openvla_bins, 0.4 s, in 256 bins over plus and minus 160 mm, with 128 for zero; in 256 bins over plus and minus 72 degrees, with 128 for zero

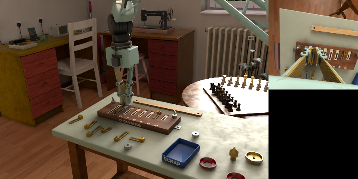R -39 43 1245, 6 93 36, 85 14 -51, 15. Base. Camera 1326, -4 -93 -37

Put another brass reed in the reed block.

127 129 129 128 128 128 12 128 128 128
